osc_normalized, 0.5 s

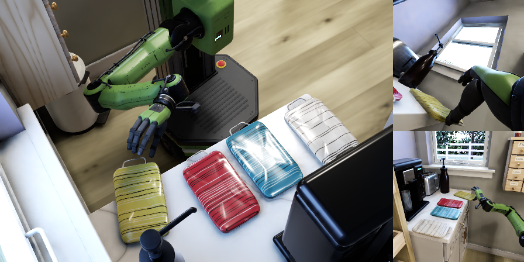R 425 -568 979, 39 -81 -44, 15 -42 90, 86, tips 15 -4 125, 21 98 126, 4 97 125, -12 96 122. Camera 1041 -864 2149, -41 32 -85, 67 74 -5

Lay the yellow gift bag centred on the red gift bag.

[-0.002, 0.012, -0.176, -0.026, 0.057, -0.069, -0.46, 0.001, 0.023, -0.013, 0.000, -0.033, -0.009, 0.000, -0.054, 0.000, 0.001, -0.035, 0.000]
